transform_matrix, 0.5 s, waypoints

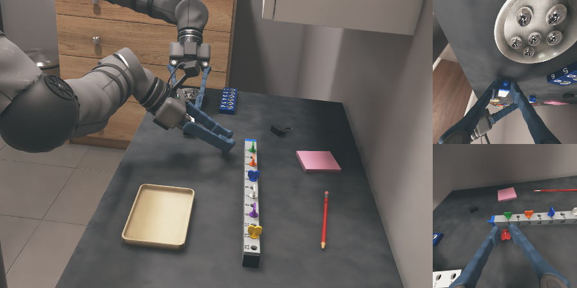R 544 115 42, 80 20 -56, 22 -98 -4, 21. L 441 283 30, 12 -70 -71, 98 17 0, 24. Camera 587 -799 525, -6 88 -47, 99 11 8
right matrix: 0.553 0.217 0.805 0.544 0.087 -0.975 0.203 0.115 0.829 -0.043 -0.558 0.042; gripper: 0.021
left matrix: -0.122 0.985 0.125 0.441 0.695 0.174 -0.697 0.283 -0.708 0.002 -0.706 0.030; gripper: 0.024

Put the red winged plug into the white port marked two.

right matrix: 0.938 0.081 0.336 0.506 0.050 -0.994 0.099 0.059 0.342 -0.076 -0.937 0.058; gripper: 0.018
left matrix: -0.024 0.999 0.023 0.439 0.707 0.033 -0.707 0.175 -0.707 0.000 -0.707 0.031; gripper: 0.000
